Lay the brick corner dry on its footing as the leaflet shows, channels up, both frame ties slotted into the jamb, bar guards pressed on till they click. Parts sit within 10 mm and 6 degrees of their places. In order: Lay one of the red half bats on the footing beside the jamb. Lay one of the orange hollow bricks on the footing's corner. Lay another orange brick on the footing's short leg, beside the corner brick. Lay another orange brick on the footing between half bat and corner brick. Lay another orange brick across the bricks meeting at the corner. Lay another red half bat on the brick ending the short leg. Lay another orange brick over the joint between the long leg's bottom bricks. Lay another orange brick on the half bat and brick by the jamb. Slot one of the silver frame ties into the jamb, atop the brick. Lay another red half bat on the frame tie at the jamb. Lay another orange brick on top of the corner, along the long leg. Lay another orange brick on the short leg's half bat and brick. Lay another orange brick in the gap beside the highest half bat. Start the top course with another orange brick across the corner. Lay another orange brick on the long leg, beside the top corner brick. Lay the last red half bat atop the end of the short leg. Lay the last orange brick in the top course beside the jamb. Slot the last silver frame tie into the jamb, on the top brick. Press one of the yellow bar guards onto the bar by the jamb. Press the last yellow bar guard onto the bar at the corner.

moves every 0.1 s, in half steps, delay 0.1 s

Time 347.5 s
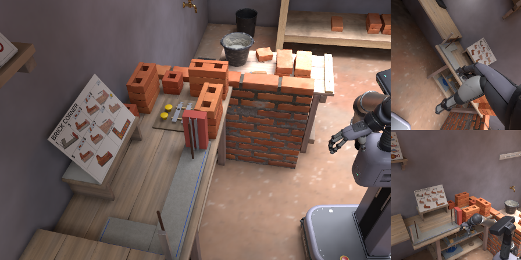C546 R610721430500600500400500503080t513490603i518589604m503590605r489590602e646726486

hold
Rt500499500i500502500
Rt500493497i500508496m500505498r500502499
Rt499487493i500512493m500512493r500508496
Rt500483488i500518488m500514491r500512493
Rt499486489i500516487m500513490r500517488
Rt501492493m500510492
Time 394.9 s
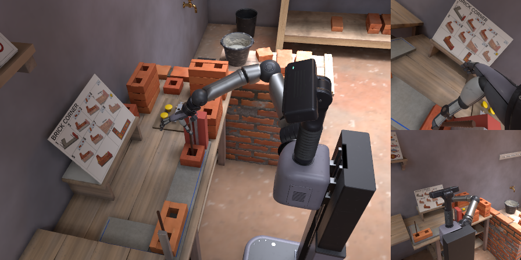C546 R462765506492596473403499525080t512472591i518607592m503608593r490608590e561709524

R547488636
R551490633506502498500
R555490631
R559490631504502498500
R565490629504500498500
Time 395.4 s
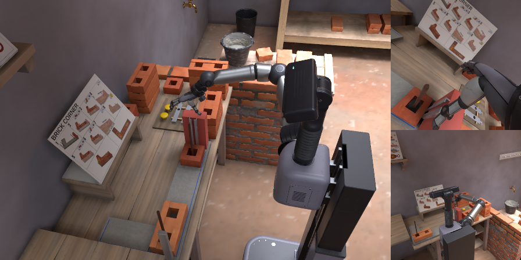C546 R473763533492597475403499526080t512472591i518607592m503608593r490608590e573718530

R569488626504500498500e539546514
R573488624506500498500e535540510
R575488622
R577496620
R579508618504500498500
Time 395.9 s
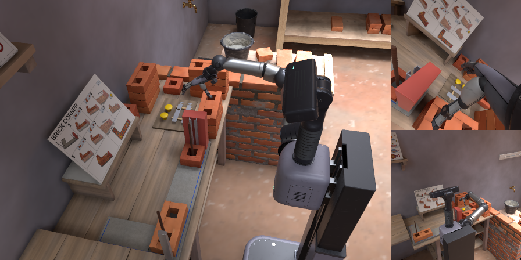C546 R487761559493597478403499526080t512472591i518607592m503608593r490608590e579725532

R572534608504502498500
R561568593
R546600568504502498500
R528622543
R515620519
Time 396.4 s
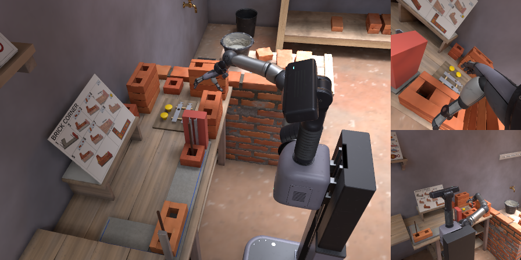C546 R498775576494598479404500527080t512472591i518607592m503608593r490608590e580730533

R506604508502500500500
R502572500
R500540498
hold
hold
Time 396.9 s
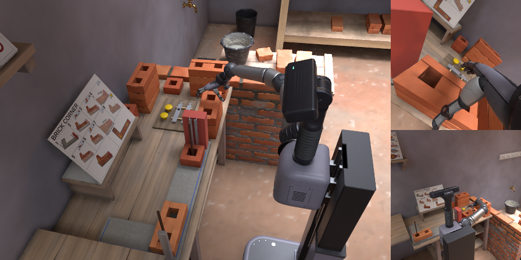C546 R499790578494598480404500527080t512472591i518607592m503608593r490608590e578733533

hold
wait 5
R502506498500496500500
R500516498500490498500
R500532498500488498500
R498544498500488498500
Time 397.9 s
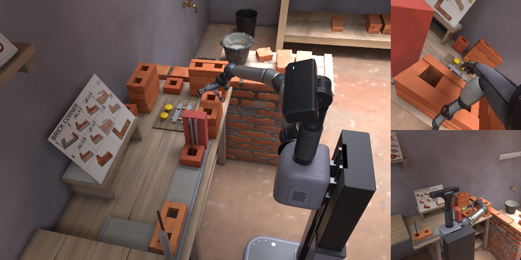C546 R499791578495598480403500524080t512472591i518607592m503608593r490608590e576733533

R500546498
R500540498
R502526498
hold
hold
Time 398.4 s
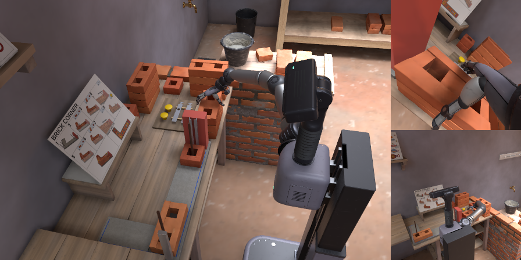C546 R499799578496598479402501520080t512472591i518607592m503608593r490608590e572735533

hold
hold
Rt500504504i500496504m500496504r500495504
hold
Ri500495504m500495504r500495504
Rt500502501i500498501m500494504r500495504
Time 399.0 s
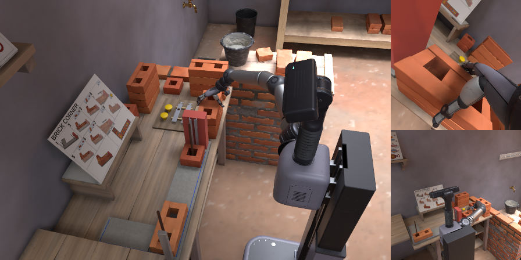C546 R499799578496598479402500520080t512475595i517604595m503604597r490603594e573735533

Rt500502501m500494504r500497502
Rt500502501m500494503r500500499
Rt500503502m500500499
Rt500503502r500501499
Rt500503502
Rt500503502
Rt500503501
Rt500502501
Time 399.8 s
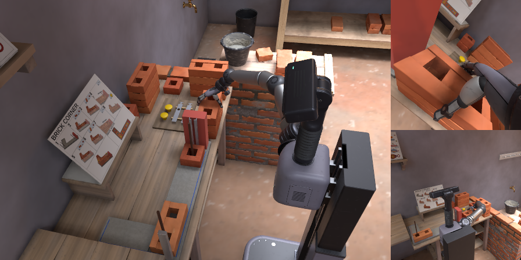C546 R499799578496598479402501520080t512483599i517603595m503602598r490603594e572735533

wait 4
Rt501504502i500495503m500497501r500499501
Rt501516505i500489505m500494502r500498501
Rt502529506i500482507m500490503r500496502
Rt501530504i500482506m500489502r500495502
Ri499481507m500489503
R500498498r500495502
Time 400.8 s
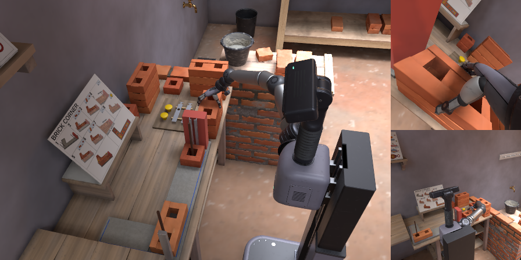C546 R499799578496598480402500520080t513490601i518601596m503600598r490601595e573735533

R500494498t500525504m500488503
R500492498
R502490496
R502486496
R502480496
R502474498
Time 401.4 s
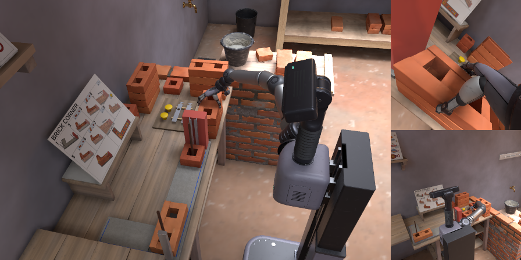C546 R499799578496598479402500520080t513490602i517600597m503600599r490601595e573734533

R502460498
R500438496
R498408496502500502500
R500376494t501528503i500484505m501491501
R500346496
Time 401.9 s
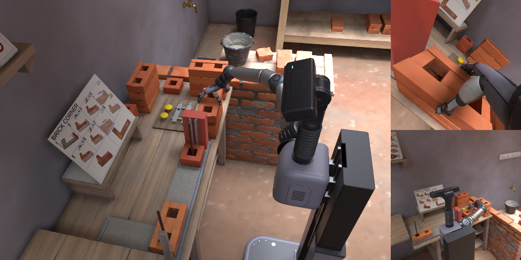C546 R499791578497598479402501520080t513489602i517599598m502598599r489599596e576732533

R500334492
R493334480502494502500e498462494
R482344459502488500500e488462493
R466368434500478500500e479462489
R451396407500470500500e473460489
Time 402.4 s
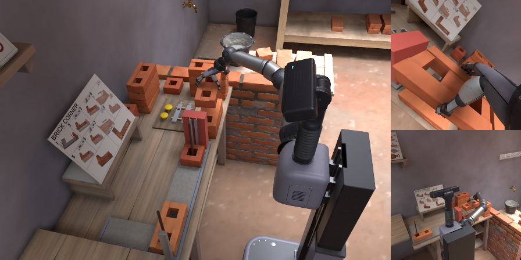C546 R497763575497598479401500516080t512489602i517599598m503598599r489599596e576724532

R438428385500462500500e471464488
R431456374500458502500e469470488
R429474370502456502500e461472488
R429484368500456502500e453476487
R429484368500456502500e447474483
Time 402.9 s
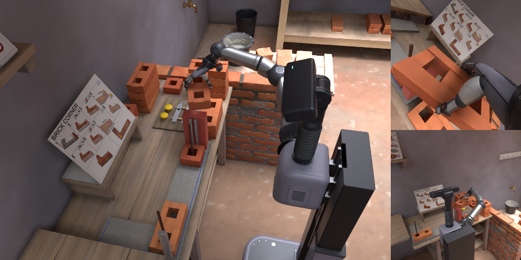C546 R484753553503598479400501490080t513489602i517599598m503598599r489599596e569718530

R429484366500456500500
R429484366500458502500
R429484368500458502500
R437486381500462502500
R449486401500468502500
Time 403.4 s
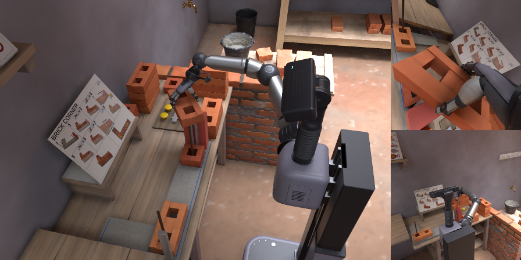C546 R469752528509598481408501461080t513489602i517599598m503598599r489599596e555713525

R466486432500478502500t499528503i501485505m501490502
R484486461500488502500
hold
hold
hold
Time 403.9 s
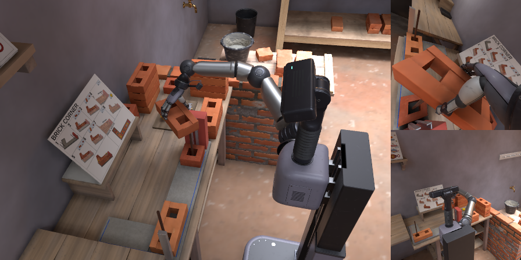C546 R463752517511598482414501450080t512489602i518599598m503599599r490600596e550713522

hold
hold
R504486496t502528503i500485505r500497502
hold
hold
R504486496r500495502 B501499503
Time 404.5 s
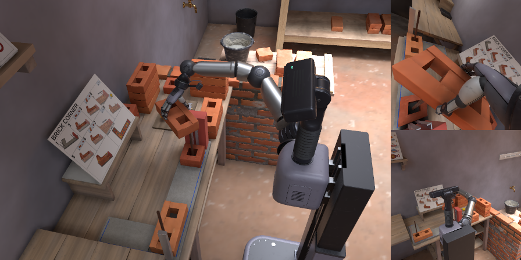C546 R463752517511598482414500450080t512489602i518599598m503598599r490600596e550712522

B502498510
B504497521
B506495533
R502488494 B508493545
B510491555
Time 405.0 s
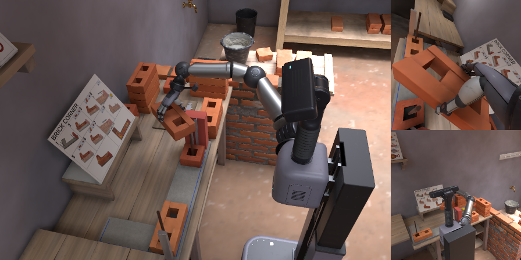C546 R456752510512598483417500444080t513489602i517599598m503598599r490599596e539712521

B512490563
B514490570
B515489576
B515488581
B515488583
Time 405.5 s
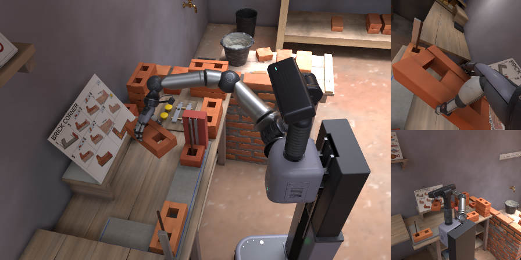C546 R432752483516598486433500425080t513489602i517599598m503598599r490599596e509712513

B516488583
B516488582
B515488579
B514489574
B513490567
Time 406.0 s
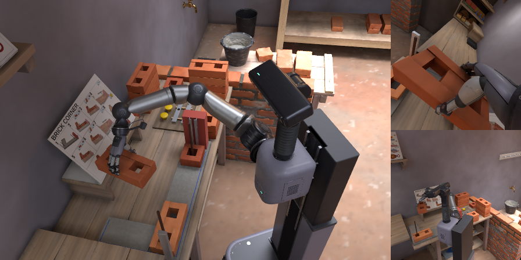C546 R414752444519598491458500409080t513489602i517599598m503598599r490599596e480712495

B511491560
B509492551
B507494540
B505495528
B503497517
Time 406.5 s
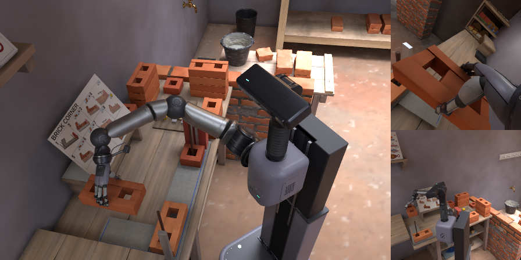C546 R408752417521598495475500403080t513489602i517599598m503598599r490599596e465712481

Rt499528503r501496502
hold
hold
hold
hold
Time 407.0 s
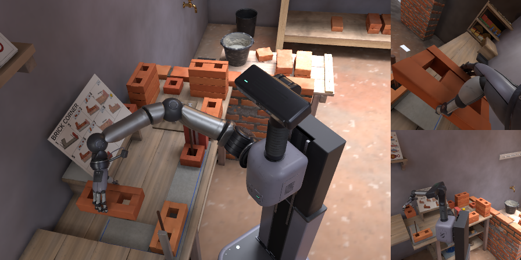C546 R408752414521598496477500403080t512489602i518599598m503598599r490599596e464712480

R501508510498502502500
R499532520496502504500
R499572522
R501604516
R502626506
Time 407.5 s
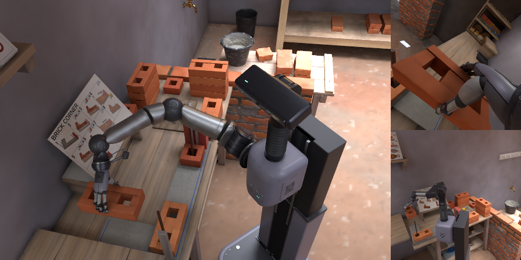C546 R407759416520598494476499403080t512489602i518599598m503598599r490599596e464716484

R504636500
R506638498t501528503m500490502
R506640500
R506640502
R504636502
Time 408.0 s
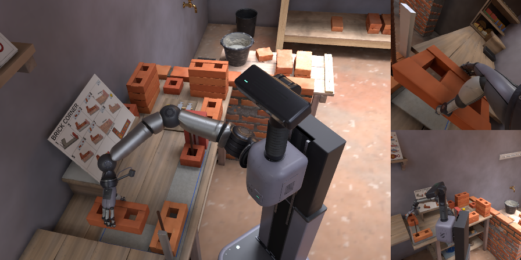C546 R407789417520598494476499403080t512489602i518599598m503598599r490599597e460727482

R504622502
R504604500
R504580500
R506558500
R504538500
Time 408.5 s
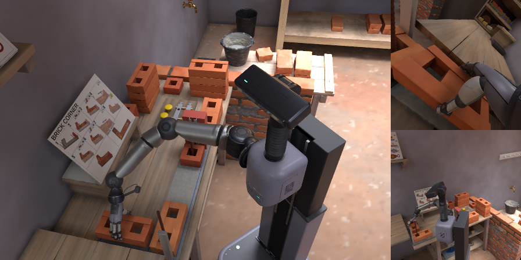C546 R407814417520598494476499403080t512489602i517599598m503598600r490599597e458738478

R504522500
R504508500
hold
hold
hold
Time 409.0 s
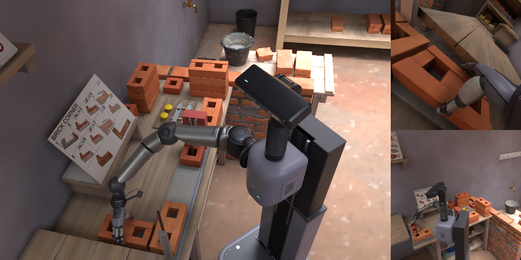C546 R407819417519598494476499403080t513489602i518599598m503598600r490599597e458741476

Re500512506
Re503520510
Re505526516
Re507536522
Re507540522
Re507534518
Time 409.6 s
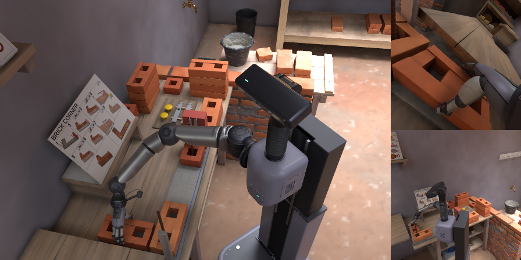C546 R408819417519598494476499403080t513489602i518599598m503598600r490599597e459745479

hold
hold
hold
hold
hold
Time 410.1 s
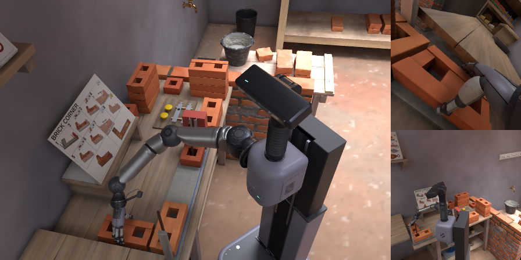C546 R408819417519598494476499403080t513489602i518599598m503598600r490599597e459748480

R504500500500500500500t499514503i500493503m500495501r500498501
Rt500499500i500500501m500499500r500500501
Rt500499499i500501499m500502499r500502499
Rt499498499i500502498m500503498r500503498
R502500502t500498498i500503497m500504497r500503497
R502500502500500500500t500493496i500508494m500508494r500507494
Rt500488492m500506496r500505496
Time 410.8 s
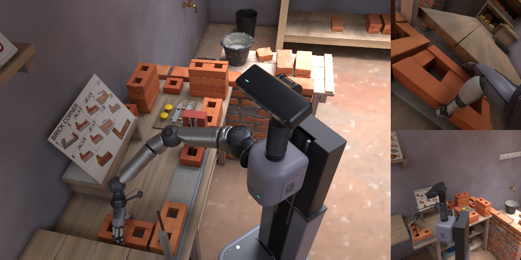C546 R408819417519598494476498403080t512485600i518603595m503602597r490603594e459748480

Rt500489494r500504497
Rt501494496i500500501
Rt501497498
R502486498
R504464498
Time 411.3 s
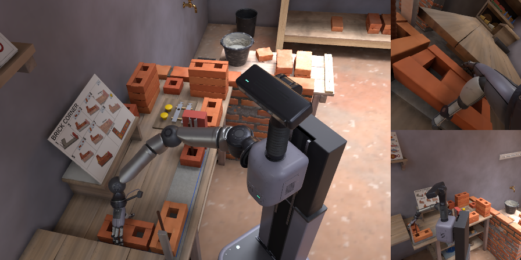C546 R408819417519598494476498403080t513472592i518607592m503607594r490608590e459748480

R512434497
R528406494
R547390489
R567388484
R573400484e525460557
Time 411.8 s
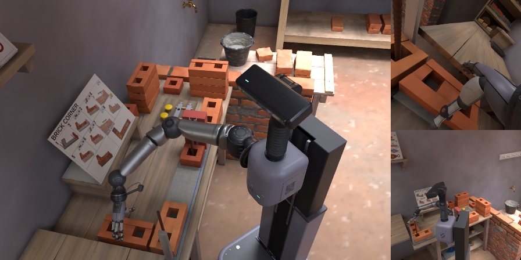C546 R413802415519598494476498403080t513471592i518607593m503607594r490608590e461739488

R567420484
R547446489
R528470492
hold
R506494498
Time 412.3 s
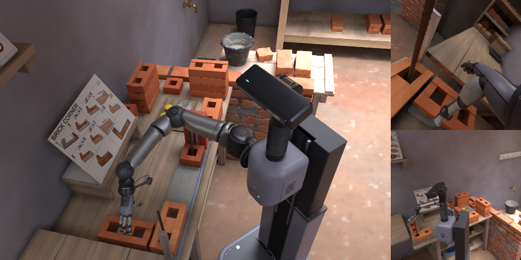C546 R422792413519598494476498403080t513471592i518607593m503607594r490608590e465735494

hold
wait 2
B497497500
B492492500
B485485500
B478478499
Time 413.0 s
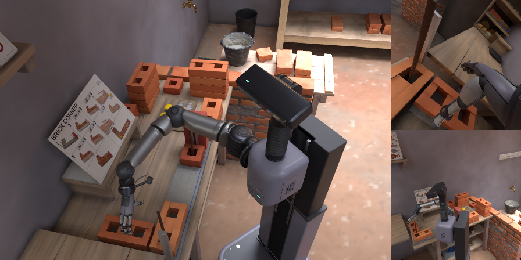C546 R423792415520598494476499403080t513471592i518607593m503607594r490608590e466735498

B472472499
B467467498
B463462498
B459458498
B455455498
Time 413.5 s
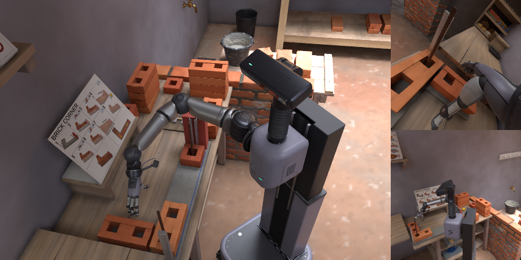C546 R428791439519598494476499403080t513471592i518607593m503607594r490608590e471735523

B452452498
B449449498
R502498500 B448447498
B448447498
B448448498
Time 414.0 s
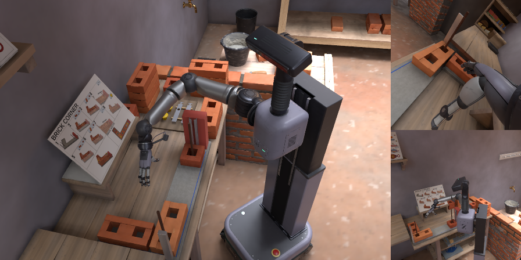C546 R436791475519598493475498403080t513471592i518607593m503607594r490608590e480735559

B449449498
B451450498
B453453498
B456456498
B461461498
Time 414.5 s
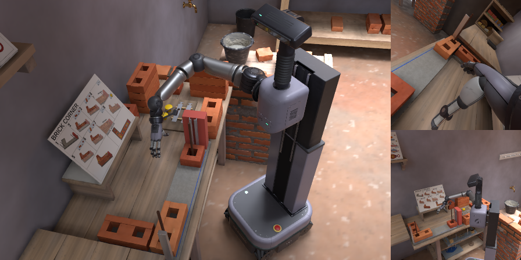C546 R444792512519598493474498403080t513471592i518607593m503607594r490608590e489735594

B466465498
B471470499
B476476499
B482482499
B488489499
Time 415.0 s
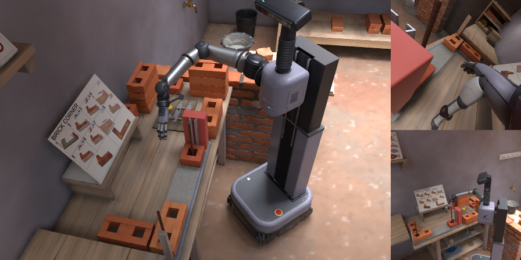C546 R450791534519598493474498404080t513471592i518607593m503607594r490608590e494735614

hold
hold
hold
hold
hold
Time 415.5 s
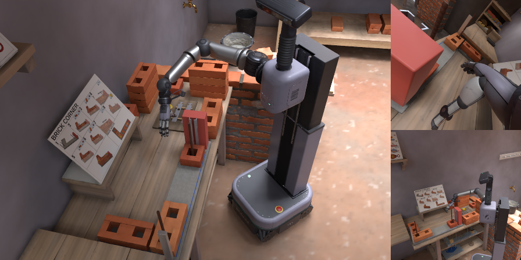C546 R450791536519598493474499404080t513471592i518607593m503607594r490608590e495735616

hold
hold
hold
R500476502
R493456510500504500500
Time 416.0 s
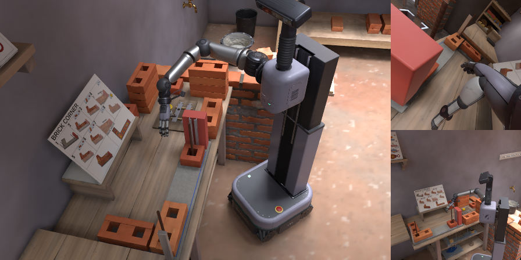C546 R450791536519598493474498404080t513471592i518607593m503607594r490608590e495735616

R470448538502516502500
R445454565502528504500
R425470592502540504500
R414480605502544506500
R410488609504546506500
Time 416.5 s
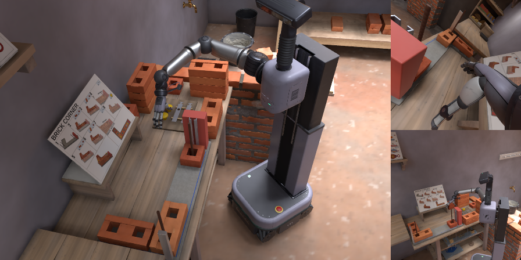C546 R442784547517598491459499409080t513471592i518607593m503607594r490608590e498733621

R412490609504548506500
R414490611506548506500
R420490613504550506500
R426490612506550506500
R432492612506550504500e507508510
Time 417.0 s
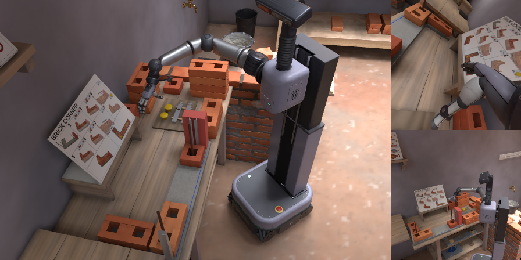C546 R424782569510599490432499427080t513471592i518607593m503607594r490608590e501733624

R438490610506550504500
R446492609506550504500
R452490607506548504500
R460490604508548504500
R465490602508550504500
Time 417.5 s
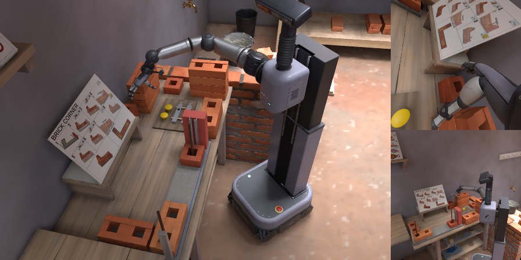C546 R412780591505599491411500454080t513471592i518607593m503607594r490608590e502733625

R471490602508550504500
R477490601508550502500
R483490601506550502500
R491490599508550502500
R497490598508550502500
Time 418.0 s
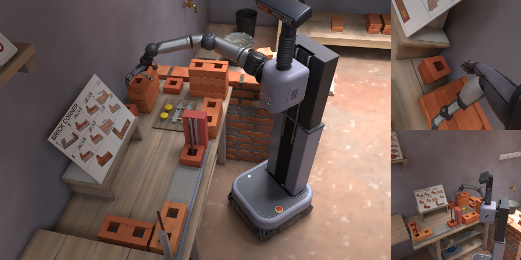C546 R406779612501600495401500487080t513471592i518607593m503607594r490608590e503733627

R501490596508548502500
R503490592506546500500
R502492578506540500500
R501494560506532500500
R502494536504520500500
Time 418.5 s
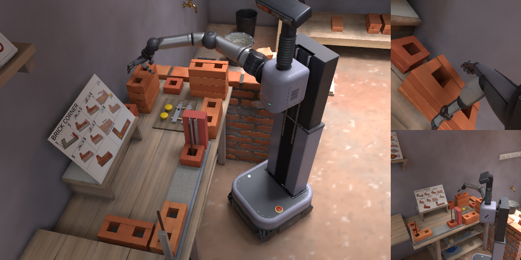C546 R406777631500600499402500518080t513471592i518607593m503607594r490608590e504733628

hold
hold
R502498500
hold
hold
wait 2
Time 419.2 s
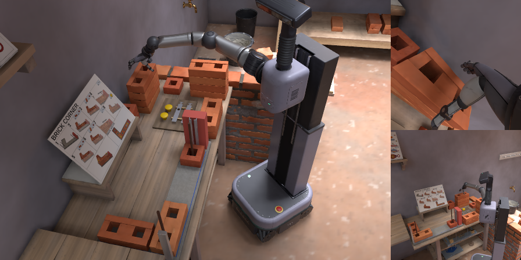C546 R406777634500600500403500524080t513471592i518607593m503607594r490608590e504732628

hold
hold
hold
R500500496
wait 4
R502516500
R500536498
R500550498
